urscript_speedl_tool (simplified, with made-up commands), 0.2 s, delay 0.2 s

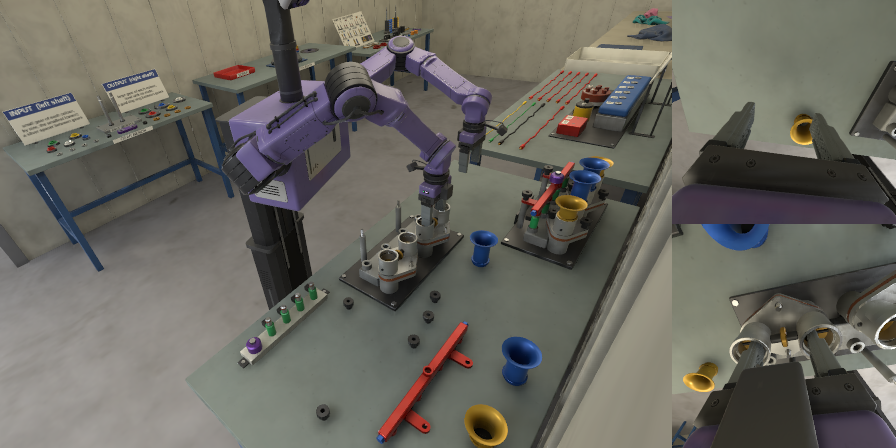R 220 662 908, 0 100 0, -67 0 -74, 63. L 394 640 1168, 0 100 0, -67 0 -74, 78. Base. Camera 781, -6 59 81, 100 10 0

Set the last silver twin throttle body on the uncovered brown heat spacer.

right: speedl(in_tool([0.001, -0.001, 0.002, -0.02, 0.00, 0.01]), a=5)
right: rq_move(44)
left: speedl(in_tool([0.000, 0.000, 0.000, 0.00, 0.00, 0.00]), a=5)
left: rq_move(43)
set_base([0.000, 0.000, 0.00])
